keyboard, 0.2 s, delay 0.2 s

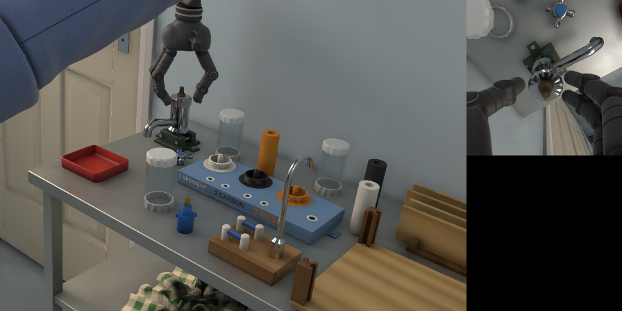R -65 485 1369, 0 100 0, -95 0 -30, 54, tips 0 -39 177, 15 37 178, -15 38 178. Camera 1425, 5 42 91, 99 -11 0

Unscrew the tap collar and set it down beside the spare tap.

> s1 e21
